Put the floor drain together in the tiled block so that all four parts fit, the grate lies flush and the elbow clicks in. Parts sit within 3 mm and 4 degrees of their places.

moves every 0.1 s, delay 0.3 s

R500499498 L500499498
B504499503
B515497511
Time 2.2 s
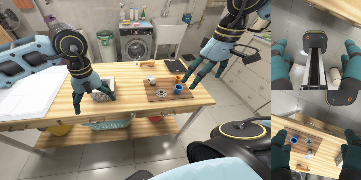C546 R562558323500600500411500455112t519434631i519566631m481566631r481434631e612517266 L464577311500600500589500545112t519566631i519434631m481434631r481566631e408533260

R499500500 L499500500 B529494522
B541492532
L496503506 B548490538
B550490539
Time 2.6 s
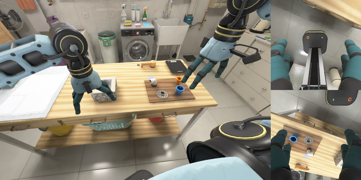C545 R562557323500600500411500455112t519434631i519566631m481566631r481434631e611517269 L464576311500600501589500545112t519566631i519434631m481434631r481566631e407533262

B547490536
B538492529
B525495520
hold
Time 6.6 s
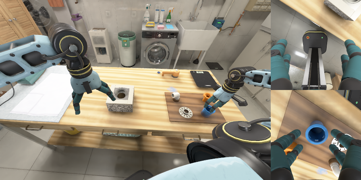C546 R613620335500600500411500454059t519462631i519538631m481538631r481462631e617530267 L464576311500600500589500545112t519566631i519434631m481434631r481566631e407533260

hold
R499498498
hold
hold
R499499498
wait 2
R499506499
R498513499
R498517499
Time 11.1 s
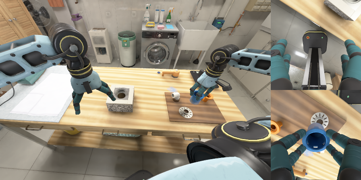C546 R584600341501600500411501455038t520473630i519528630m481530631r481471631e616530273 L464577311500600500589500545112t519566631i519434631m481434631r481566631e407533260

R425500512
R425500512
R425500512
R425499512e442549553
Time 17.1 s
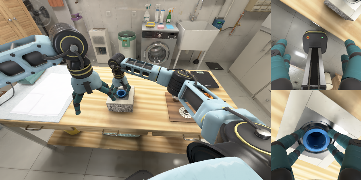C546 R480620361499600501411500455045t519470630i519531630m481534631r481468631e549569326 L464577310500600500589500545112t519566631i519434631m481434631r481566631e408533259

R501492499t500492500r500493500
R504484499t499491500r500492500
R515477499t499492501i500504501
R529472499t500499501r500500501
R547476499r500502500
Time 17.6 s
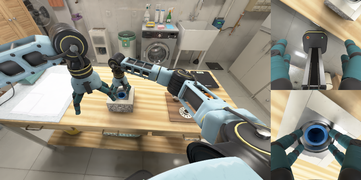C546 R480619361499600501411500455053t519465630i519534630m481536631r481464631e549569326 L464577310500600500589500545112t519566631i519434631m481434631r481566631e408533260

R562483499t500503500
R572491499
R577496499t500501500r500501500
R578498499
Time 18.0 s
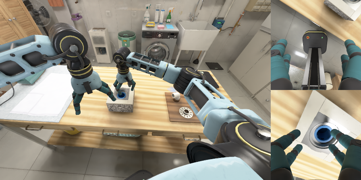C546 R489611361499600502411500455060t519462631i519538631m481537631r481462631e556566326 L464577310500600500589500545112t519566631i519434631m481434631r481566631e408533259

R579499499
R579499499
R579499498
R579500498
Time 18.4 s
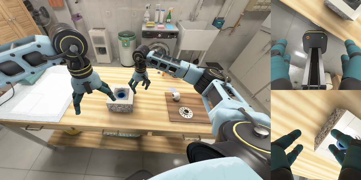C546 R514610361499600502411500455058t518463631i519538631m481537631r481463631e580565321 L464577310500600500589500545112t519566631i519434631m481434631r481566631e408533259

R579499499
R579499499
R578499499
R578499499
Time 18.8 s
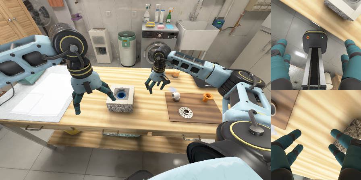C546 R538610361499600501411499455058t518463631i519538631m481537631r481463631e597560311 L464577310500600500589500545112t519566631i519434631m481434631r481566631e408533259

R578499499
R578499499
R578498499
R578499499
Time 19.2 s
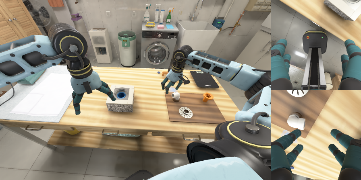C546 R559610361499600501411499454058t518463631i519538631m481537631r481463631e606555302 L464577310500600500589500545112t519566631i519434631m481434631r481566631e408533259

R578498499
R578499498e509489481
R578499498e507494484
R578501499
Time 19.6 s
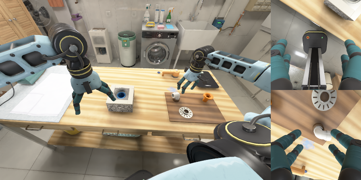C546 R582611362499600501411499454058t518463631i519538631m481537631r481463631e613548292 L464577310500600500589500545112t519566631i519434631m481434631r481566631e407533260

R576505498
R568515498
R556525498
R538532499500500498500
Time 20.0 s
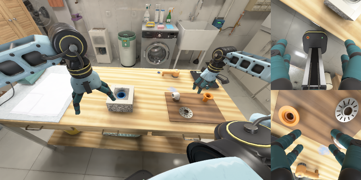C546 R609611362498600500411499454058t518463631i519538631m481537631r481463631e615544286 L464576310500600500589500545112t519566631i519434631m481434631r481566631e407533260

R522531499
R510523499
hold
hold
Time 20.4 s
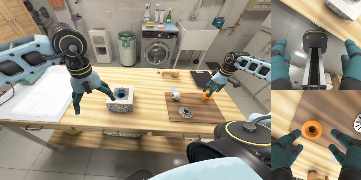C546 R623619361499600500411499454058t518463631i519538631m481537631r481463631e614546287 L464576311500600500589500545112t519566631i519434631m481434631r481566631e407533259

R500501498
hold
hold
hold
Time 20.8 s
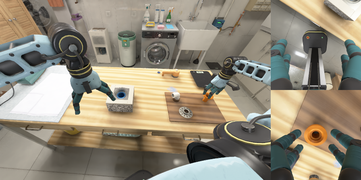C546 R624622361500600500411500454058t518463631i519538631m481537631r481463631e614546288 L464576310500600500589500545112t519566631i519434631m481434631r481566631e407533259

hold
hold
R498498499
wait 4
R500504499
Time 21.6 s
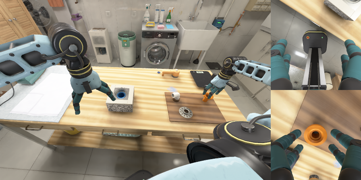C546 R624622362500600500411500455058t518463631i519538631m481537631r481463631e614546288 L464576310500600500589500545112t519566631i519434631m481434631r481566631e407533259

R501509499
R501513499
R501514499
R500513499
R499510499
R499506498
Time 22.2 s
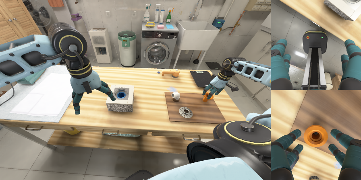C546 R624625362500600500411500455058t518463631i519538631m481537631r481463631e614547289 L464576310500600500589500545112t519566631i519434631m481434631r481566631e407533260

hold
hold
hold
R500499499t500505500i500495500m500495500r500505500
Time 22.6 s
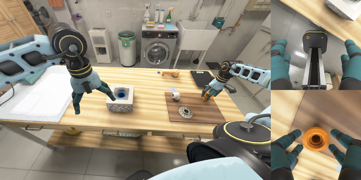C546 R624628362500600500411500454058t518463631i519538631m481537631r481463631e614548290 L464576310500600500589500545112t519566631i519434631m481434631r481566631e407533259

hold
Rt500505500i500495500m500495500r500505500
Rt500505500i500495500m500495500r500505500
Rt500505500i500495500m500495500r500505500
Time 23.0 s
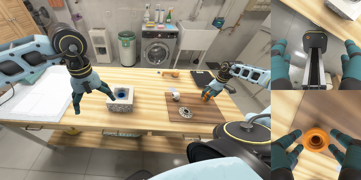C546 R624629362500600500411500455054t518465631i519536631m481535631r481465631e614548290 L464576310500600500589500545112t519566631i519434631m481434631r481566631e407533259

Rt500505500i500494500m500500501r500505500
Rt500499500i500494500r500499500
Rt500504499i500494499m500493499r500505499
Rt500510498i500485496m500483496r500515497
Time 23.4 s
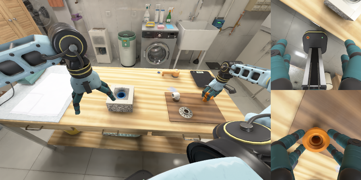C546 R624629362500600500411500455044t519471631i519531632m481531631r481469631e614548290 L464576310500600500589500545112t519566631i519434631m481434631r481566631e407533259

Rt500516495i500478493m500476493r500524493
Rt500516496i500477493m500476493r500525493
R499494499
R499488499r500523493
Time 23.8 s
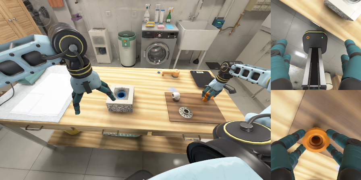C546 R624629362500600500411500455039t519472631i519528631m481530631r481471631e614548290 L464576310500600500589500545112t519566631i519434631m481434631r481566631e407533259

R500477499t499512496i500479493
R499467498
R493455498
R484447498
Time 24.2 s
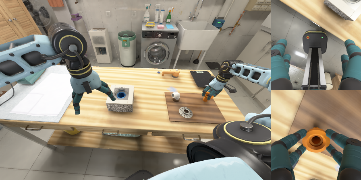C546 R624627362500600500411500454035t520475630i519526631m481530631r481471631e614548289 L464576310500600500589500545112t519566631i519434631m481434631r481566631e407533259

R468446498
R452450498
R438460498
R429470498
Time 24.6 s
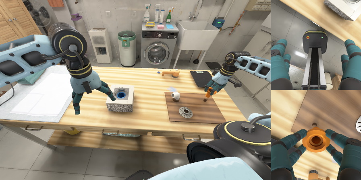C546 R622614362500600501411500455034t519476630i519525630m481530631r481471631e615545287 L464576310500600500589500545112t519566631i519434631m481434631r481566631e407533259

R424481498
R421488498t499510498i500481494m500475492
R419493498
R418496498
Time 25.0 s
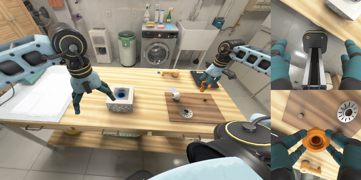C546 R604602362501600501411501455032t519476629i519525630m481530631r481471631e615543285 L464576311500600500589500545112t519566631i519434631m481434631r481566631e407533260

R418498498i501483495m501477493
R418499497
R419499497e475524539
R419499497e469523540
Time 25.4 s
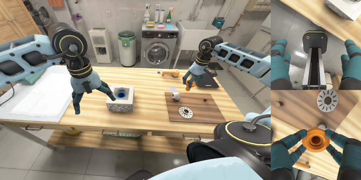C546 R577600362501600500411501455031t519477630i519524630m481529631r481471631e612548293 L464576310500600500589500545112t519566631i519434631m481434631r481566631e407533260

R419498498500500501500
R419498498
R419499498i501484495m501476493
R419499497
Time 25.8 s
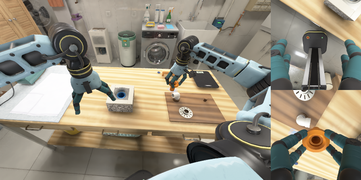C546 R556600362500600500411500455030t519477630i519523630m481529631r481471631e606553302 L464576310500600500589500545112t519566631i519434631m481434631r481566631e408533259

R419499497
R419499497
R419499497
R420499497
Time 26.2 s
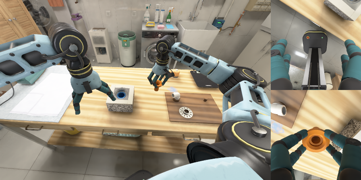C546 R532600362500600500411500455029t519478630i519523630m481529631r481471631e593559314 L464576310500600500589500545112t519566631i519434631m481434631r481566631e408532259

R420499497
R422499497
R429501497
R438503497
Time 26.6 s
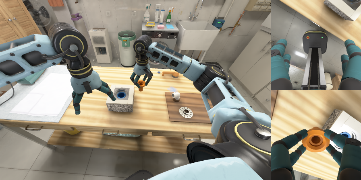C546 R508600361500600500411500455029t519478630i519523630m481529631r481471631e574563323 L464576310500600500589500545112t519566631i519434631m481434631r481566631e408532259

R453507498
R467510498
R481509499
hold
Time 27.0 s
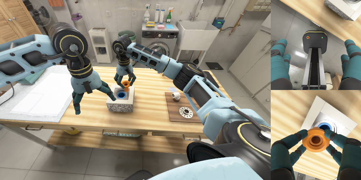C546 R487601361500600499411500455029t519478630i519523630m481529631r481471631e555563327 L464576310500600500589500545112t519566631i519434631m481434631r481566631e408532259

hold
Rt499508498i501485495m501476492r501523492
hold
Ri501485495m501476493r501524492
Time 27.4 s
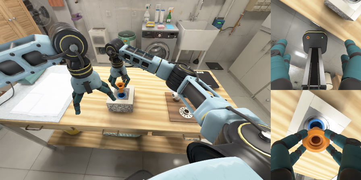C546 R480603361500600500411500455029t519478630i519523630m481529631r481471631e547563327 L464576310500600500589500545112t519566631i519434631m481434631r481566631e408532259

R500501499i501485495m501477493r501524492
R500507498501500501500
R500515498503500502500
R501524498
R501531498
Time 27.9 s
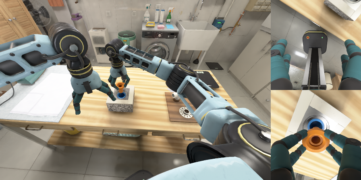C546 R480604361500600500411500455029t519477630i519523630m481529631r481471631e547564327 L464576310500600500589500545112t519566631i519434631m481434631r481566631e408532259

R501532498i501485496m501477493r501524492
R500529498i501485496m501477493r501524492
R500523498i501485495m501477493r501524492
R500516499i501485495m501477493r501524492
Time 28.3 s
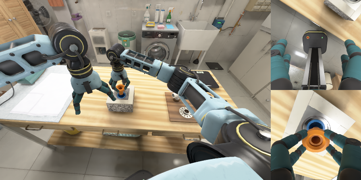C546 R480611361498600503411500455029t519477630i519523630m481529631r481471631e549567326 L464576310500600500589500545112t519566631i519434631m481434631r481566631e408532259

hold
R500504499
Ri501485495m501477493r501524492
Ri501485495m501477493r501524492
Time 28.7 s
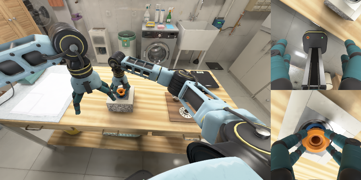C546 R480618361498600503411500455029t519477630i519523630m481529631r481471631e550570325 L464576310500600500589500545112t519566631i519434631m481434631r481566631e408532259

Ri501485495m501477493r501524492
Ri501485495m501477493r501524492
Rt500506499i501489497m501482496r501518495
R500500498t500502500i500496499m500494499r500506499
Rt500499500i500501500m500501500r500499500
Rt500497500i500503500m500503500r500497500
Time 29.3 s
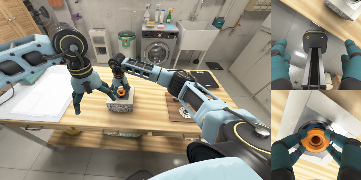C546 R480619361498600503411499455029t519477630i519523630m481529631r481471631e549570325 L464576310500600500589500545112t519566631i519434631m481434631r481566631e408532259

R500500499t500495500i500505500m500505500r500496500
Rt500492500i500508500m500506500r500495500
Rt500492500i500508500r500495500
Rt500496500i500505500m500500501r500499500
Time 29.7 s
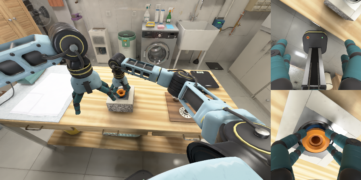C546 R480619361498600503411499455035t519474630i519526631m481532631r481468631e550570325 L464576310500600500589500545112t519566631i519434631m481434631r481566631e408532259

Rm500499500
Rt500499501i500501501m500497500
Ri500501501r500501501
R501500499t499499501r500502500
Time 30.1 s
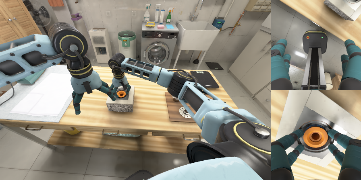C546 R480619361498600503411499455048t519468630i519532631m481536631r481465631e549570325 L464576310500600500589500545112t519566631i519434631m481434631r481566631e408532260

R501501499i500502500
Rt499498500i500502500r500501500
Rt500498500
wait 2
R502493498t501505500i500495500m500495500r500505500
R504486498
R514477496t500505500m500495500r500505500
R526472493t500504500i500495500m500495500r500505500
R543476490t500506499i500491498m500491498r500509498
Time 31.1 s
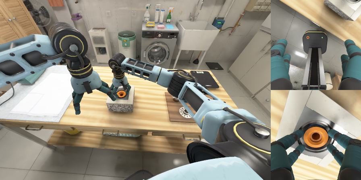C546 R480619361498600503411500455044t518470631i519531631m481531631r481469631e550570325 L464576310500600500589500545112t519566631i519434631m481434631r481566631e408532259

R556482486t500501500i500498500m500497500r500503500
R566490484499500499500
R571495483i500502501r500498501
R572498483
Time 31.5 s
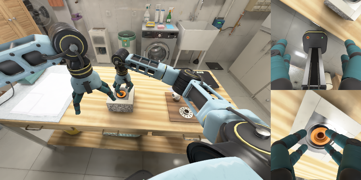C546 R486612360498600503411499455033t519475631i519525631m481525631r481475631e556568326 L464576310500600500589500545112t519566631i519434631m481434631r481566631e408532259

R572499483
R572499483
R573500482498500499500
R573500482
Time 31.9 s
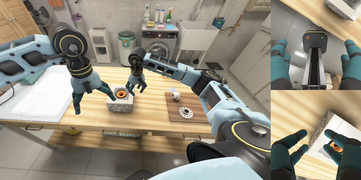C546 R506610355498600503411499455034t519475631i519525631m481525631r481475631e576567322 L464576310500600500589500545112t519566631i519434631m481434631r481566631e408532259

R573500482
R572499482
R572499482499500498500
R572498482
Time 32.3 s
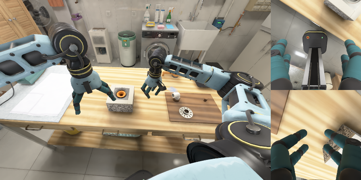C546 R528610350498600503411499455034t519475631i519525631m481525631r481475631e595562312 L464576310500600500589500545112t519566631i519434631m481434631r481566631e408533259

R573499482
R573500483499500499500
R571503483e518465448
R565515484499500499500e511474459
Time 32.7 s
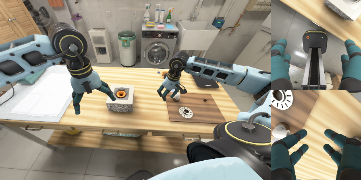C546 R552610345499600502411500455034t519475631i519525631m481525631r481475631e612548292 L464576310500600500589500545112t519566631i519434631m481434631r481566631e408533260

R557529486e507484470
R543543489
R530550492
R517547495
